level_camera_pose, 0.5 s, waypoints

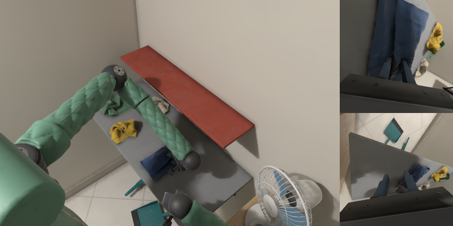R 22 1050 499, -8 85 52, -96 -21 21, 40. L 5 1131 763, -44 71 55, -44 -71 55, 27. Base. Camera 1164, 0 72 69, 100 0 0
R505762375492585552404479521040 L501783441456571555456429555027 B500500500

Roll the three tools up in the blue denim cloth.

L500783443457572554456430556027
